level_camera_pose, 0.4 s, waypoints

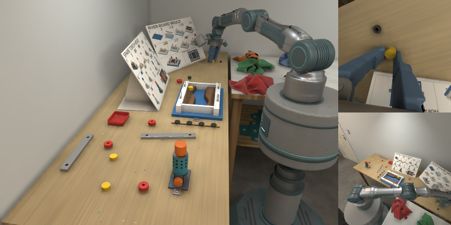R 275 584 1805, -15 99 3, -69 -9 -72, 24. Base. Camera 598, 0 48 88, 100 0 0
R569646701485599503431491428024 B500500500

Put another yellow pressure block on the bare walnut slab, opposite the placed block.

R564639663484599501444492418000
